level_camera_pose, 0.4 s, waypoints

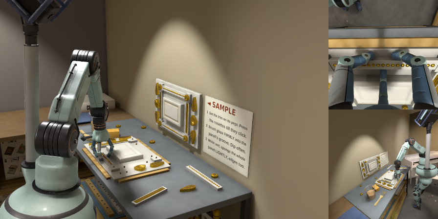R -314 723 1644, 3 100 -1, 3 1 100, 46, tips 0 -31 146, 26 14 145, -28 16 147. Base. Camera 755, 0 27 96, 100 -1 0
R421681661503600499503501600046t500500500i500500500m500500500 B500500500

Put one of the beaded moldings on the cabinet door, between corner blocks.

R422679661503600499503501600054t500497500i506505502m497502500
